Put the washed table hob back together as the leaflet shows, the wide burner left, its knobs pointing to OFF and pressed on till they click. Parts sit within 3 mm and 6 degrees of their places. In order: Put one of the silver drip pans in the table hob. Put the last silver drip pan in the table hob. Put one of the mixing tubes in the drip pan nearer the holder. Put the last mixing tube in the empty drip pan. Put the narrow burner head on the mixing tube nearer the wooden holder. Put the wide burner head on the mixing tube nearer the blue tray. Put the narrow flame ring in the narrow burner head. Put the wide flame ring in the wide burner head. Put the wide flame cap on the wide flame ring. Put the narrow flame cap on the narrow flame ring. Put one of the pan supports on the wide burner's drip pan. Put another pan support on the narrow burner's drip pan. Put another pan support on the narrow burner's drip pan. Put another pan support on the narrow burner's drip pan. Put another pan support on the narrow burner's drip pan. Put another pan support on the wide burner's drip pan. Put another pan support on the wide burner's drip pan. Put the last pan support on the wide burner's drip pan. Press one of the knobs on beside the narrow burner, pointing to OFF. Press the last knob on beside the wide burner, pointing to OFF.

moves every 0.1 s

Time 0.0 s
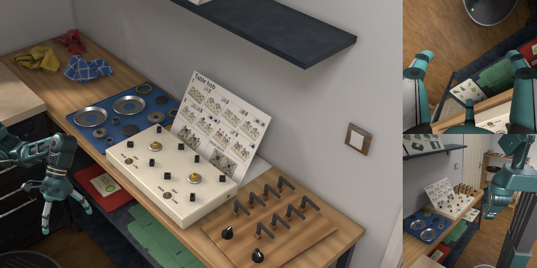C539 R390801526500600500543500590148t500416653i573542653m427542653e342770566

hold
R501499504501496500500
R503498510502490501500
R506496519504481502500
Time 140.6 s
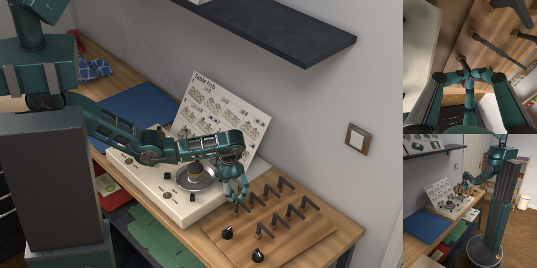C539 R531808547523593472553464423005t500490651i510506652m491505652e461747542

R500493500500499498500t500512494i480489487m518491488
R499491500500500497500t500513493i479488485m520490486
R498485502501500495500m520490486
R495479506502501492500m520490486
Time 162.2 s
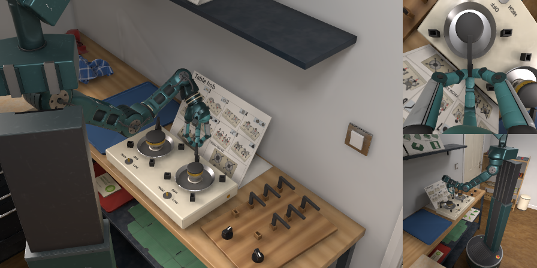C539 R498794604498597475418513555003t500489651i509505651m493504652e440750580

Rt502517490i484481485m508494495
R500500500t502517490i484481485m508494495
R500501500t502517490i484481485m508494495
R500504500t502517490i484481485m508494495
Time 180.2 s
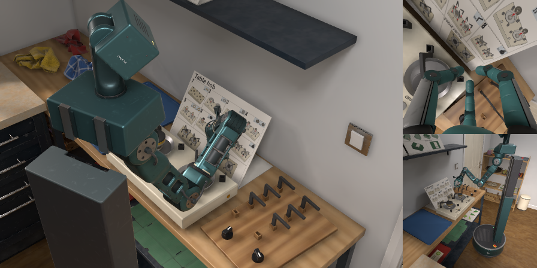C539 R523785586518592535584504446027t500478652i519511653m481511653e487767513

R478499514488537527500
R476500515487539523500
R474501515487540519500
R471502516488540515500
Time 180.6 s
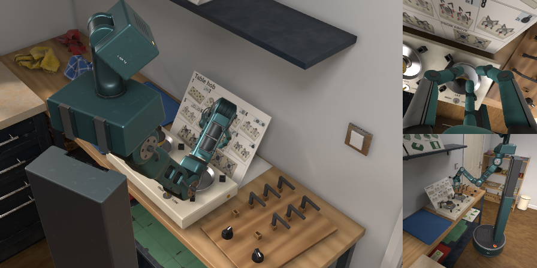C539 R512786591501599511539510409027t500478652i519511653m481511653e486764521

R470502517490538510500
R471504516493532506500
R474506513495526504500
R482510509496516502500
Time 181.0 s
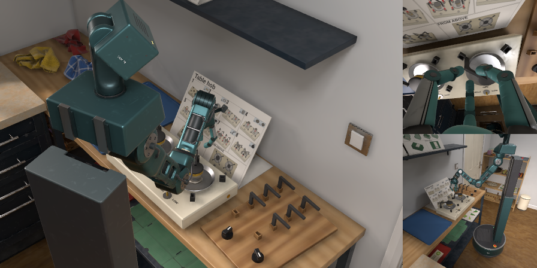C539 R501788597495600501497501400027t500478652i519511653m481511653e480763526

R490511505498508501500
R496508502
hold
hold
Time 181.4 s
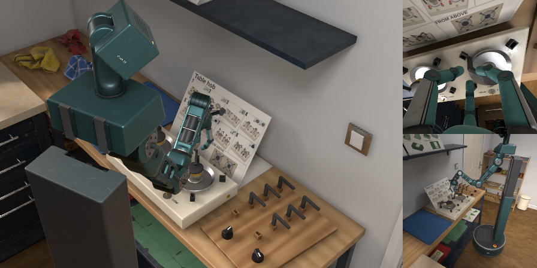C539 R499790598495600501493500400027t500478652i519511653m481511653e478763527

hold
hold
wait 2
R498505500500499499500
R497510500500498499500
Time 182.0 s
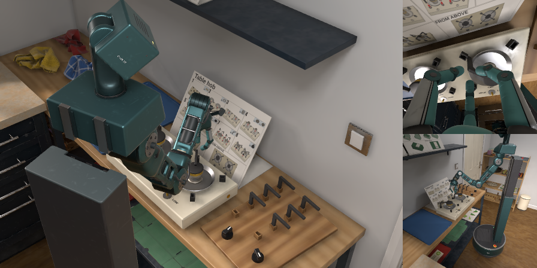C539 R498792598495600500494500400027t500478652i519511653m481511653e477764526

R497515499
R499516500
R499514500
R500509500
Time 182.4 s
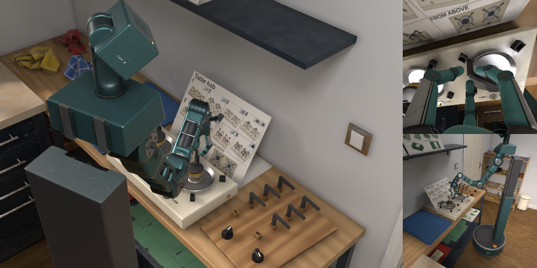C539 R498797598495600500495500400027t500478652i519511653m481511653e476765524

R500505500
hold
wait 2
Rt500505500i495497500m505497500
hold
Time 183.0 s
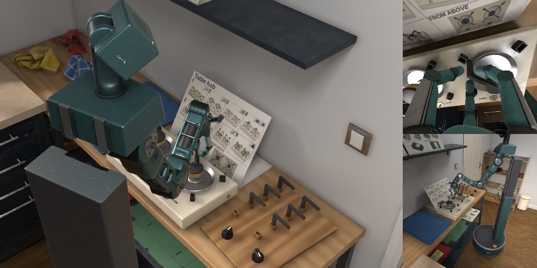C539 R498798598495600501495500400026t500479653i519511653m482511653e476765524

Rt500505500
Rt500505500i495497500m505497500
Rt500505500i495497500m505497500
Rt500505500i495497500m505497500
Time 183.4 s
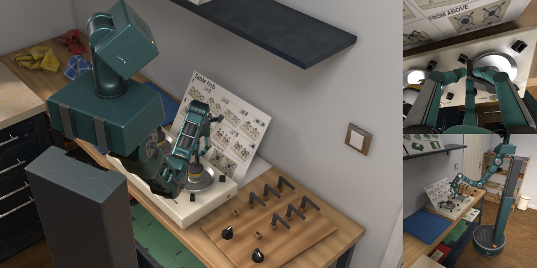C539 R498798598495600501495500400012t500485653i513507653m488507653e476765524

Rt500505500i495497499m506497499
Rt500503500i499499499m501499499
Rt500506496i491495494m509495494
Rt500512493i483490489m517490489
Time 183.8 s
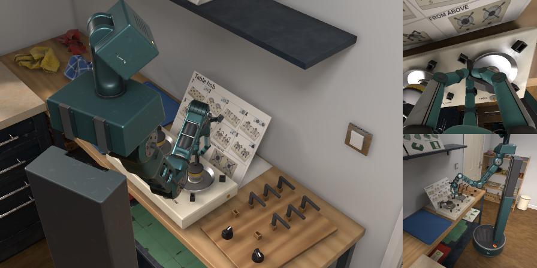C539 R498798598495600501495500400008t500488653i511506653m490506653e476765524

Rt500516490i477487484m523487484
hold
hold
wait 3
R500496500
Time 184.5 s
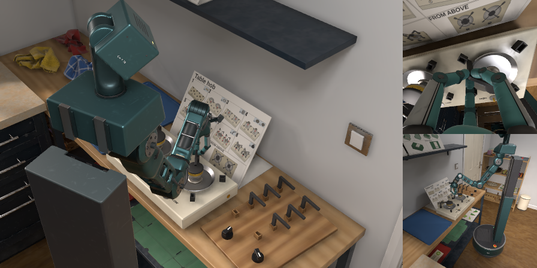C539 R498798598495600500495500400004t500490651i510506652m491505652e476765524

R500493500
R500490500
R500488500
R500487502499500499500
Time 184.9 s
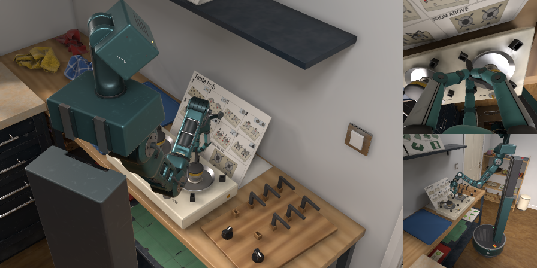C539 R498795598496600501495500400004t500491651i510506652m491505652e476765525

R500488504498501499500
R500491509497501499500
R500494513496501498500
R500497515495501498500
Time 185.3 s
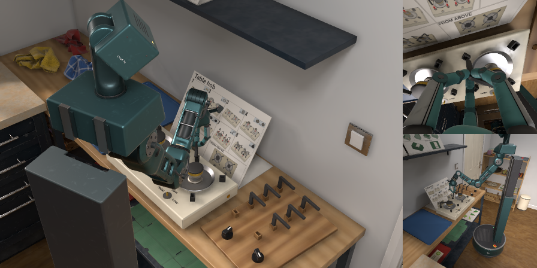C539 R498791602498600496493496400004t500491651i510506652m491505652e477761530

R500499513495501498500
R500499508
Rt500513493i478489485m522489485
Ri478489485m522489485
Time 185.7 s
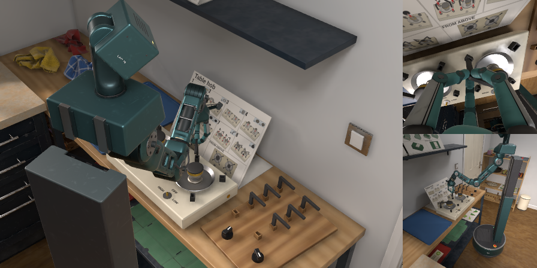C539 R498791605499600492493492401004t500491651i510506652m491505652e477758535

Ri478489485m522489485
R500500500i478489485m522489485
Ri478489485m522489485
R500501501i478489485m522489485
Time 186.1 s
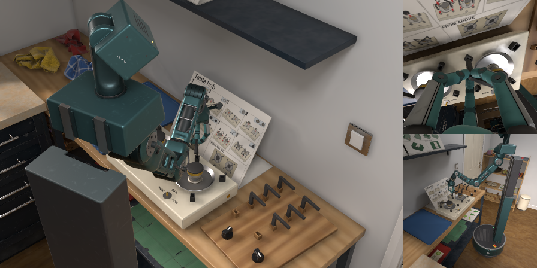C539 R498791605499600492493492401004t500491651i510506652m491505652e477758535

R501505500497501501500i478489485m522489485
R501511500495501503500i478489485m522489485
R501515500i478489485m523489485
R500517500i478489485m523489485
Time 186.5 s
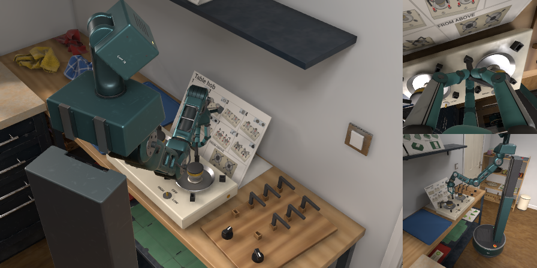C539 R498796605496599488492488401004t500491651i510506652m491505652e478757536

R500514499i477489485m523490485
R500509500i477489485m523490485
R500504500i477489485m523490485
Ri477489485m523490485
